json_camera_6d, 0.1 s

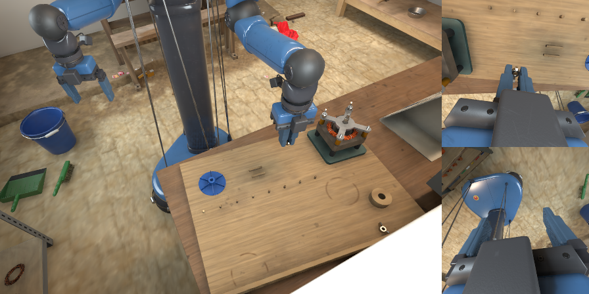R -385 -152 757, 6 62 79, -100 6 3, 94. L 178 -20 678, 5 62 78, -98 19 -9, 13. Base. Camera 635, -6 -61 -79
{"right": {"position": [-0.385, -0.152, 0.757], "rotation": [0.026, 0.786, -0.617, -0.998, 0.060, 0.034], "gripper": 0.094}, "left": {"position": [0.178, -0.020, 0.678], "rotation": [0.210, 0.760, -0.615, -0.977, 0.194, -0.093], "gripper": 0.013}, "base": [0.000, 0.000, 0.000]}

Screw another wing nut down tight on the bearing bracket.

{"right": {"position": [-0.384, -0.152, 0.757], "rotation": [0.026, 0.786, -0.617, -0.998, 0.060, 0.034], "gripper": 0.094}, "left": {"position": [0.225, -0.032, 0.663], "rotation": [0.184, 0.767, -0.614, -0.981, 0.179, -0.071], "gripper": 0.009}, "base": [0.000, 0.000, 0.000]}
